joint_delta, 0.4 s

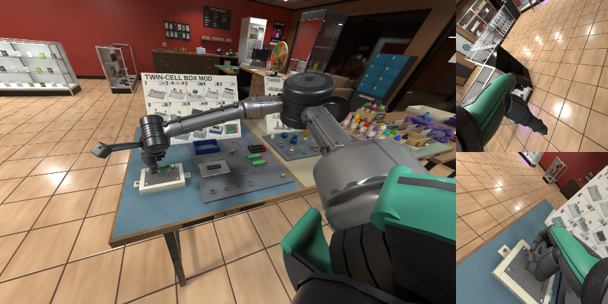R joints 116 44 -115 110 57 -64 84, 559 -132 35, 5 0 -100, 99 -11 5, 0, tips 18 35 107, 19 55 108, 7 44 73, -10 41 65, -22 40 59. L joints 110 68 -61 106 69 -111 58, 477 359 298, 0 0 -100, -85 -53 0, 96, tips 15 12 123, 21 -106 124, 4 -106 125, -13 -107 122, -28 -104 102. Torso joints 232. Base. Head -40 30. Camera 131 -59 398, 58 -56 -59, -64 -76 9

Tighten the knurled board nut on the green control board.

R500500500500499500501504t493498500i505504500m500500500r500500499l500500500 B500500500
